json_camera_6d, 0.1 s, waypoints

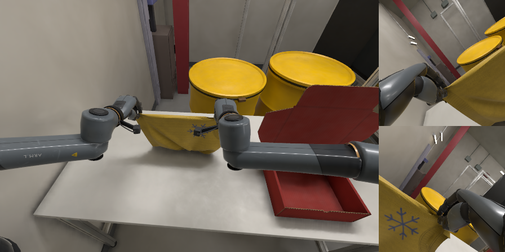R 107 -31 619, 4 29 96, 8 -95 29, 0, tips 16 43 121, 24 58 125, 6 58 125, -13 52 121. L -200 -44 639, 5 30 95, -8 95 -30, 0, tips 20 -44 122, 25 -60 125, 6 -57 125, -13 -52 121. Base. Head 7 46. Camera 669, 0 -70 -72
{"right": {"position": [0.107, -0.031, 0.619], "rotation": [-0.996, -0.070, 0.059, 0.084, -0.954, 0.289], "gripper": 0.000, "thumb": [0.016, 0.043, 0.121], "index": [0.024, 0.058, 0.125], "middle": [0.006, 0.058, 0.125], "ring": [-0.013, 0.052, 0.121]}, "left": {"position": [-0.200, -0.044, 0.639], "rotation": [0.996, 0.058, -0.067, -0.075, 0.951, -0.298], "gripper": 0.000, "thumb": [0.020, -0.044, 0.122], "index": [0.025, -0.060, 0.125], "middle": [0.006, -0.057, 0.125], "ring": [-0.013, -0.052, 0.121]}, "base": [0.000, 0.000, 0.000], "head": [0.119, 0.800]}

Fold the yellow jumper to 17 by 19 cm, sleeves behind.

{"right": {"position": [0.104, 0.024, 0.620], "rotation": [-0.996, -0.069, 0.060, 0.084, -0.951, 0.299], "gripper": 0.000, "thumb": [0.021, 0.065, 0.110], "index": [0.023, 0.040, 0.118], "middle": [0.006, 0.049, 0.120], "ring": [-0.013, 0.052, 0.121]}, "left": {"position": [-0.203, 0.010, 0.640], "rotation": [0.996, 0.058, -0.066, -0.077, 0.937, -0.341], "gripper": 0.000, "thumb": [0.021, -0.068, 0.110], "index": [0.023, -0.041, 0.117], "middle": [0.006, -0.050, 0.120], "ring": [-0.013, -0.052, 0.121]}, "base": [0.000, 0.000, -0.001], "head": [0.112, 0.801]}
